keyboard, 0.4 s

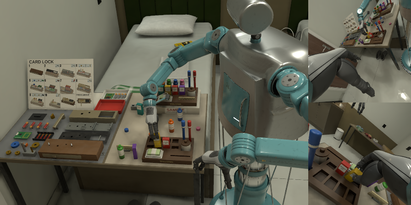R -78 966 1168, 10 97 -20, -14 -19 -97, 15, tips 15 31 124, 24 61 125, 6 60 126. L 125 810 743, 0 100 0, 72 0 -69, 96, tips 15 12 123, 21 -106 124, 4 -106 125. Base. Camera 1854, -5 55 83, 100 9 0

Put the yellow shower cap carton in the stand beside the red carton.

R> f4 i2 j1 x15
